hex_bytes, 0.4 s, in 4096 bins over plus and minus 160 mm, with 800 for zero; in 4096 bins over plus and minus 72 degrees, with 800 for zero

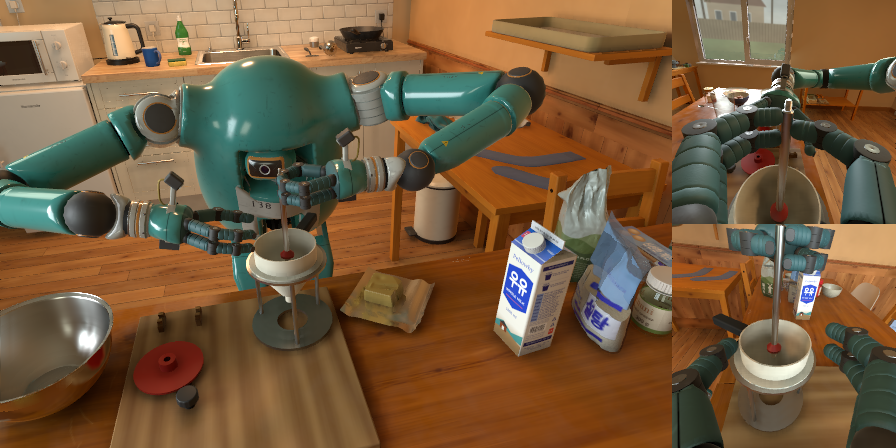R -162 371 629, 96 23 15, 19 -15 -97, 87, tips 0 -56 146, 12 48 147, -12 48 147. L -105 300 649, -98 1 -19, -19 -1 98, 4, tips 0 13 129, 12 -8 130, -12 -8 130. Base. Camera 609, -1 50 87, 100 3 0

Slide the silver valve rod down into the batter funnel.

5748A05D68C259B65F7F68008898028007B38028007AD8027CD7F6804800800800FFF800800800800800800800800800800800800
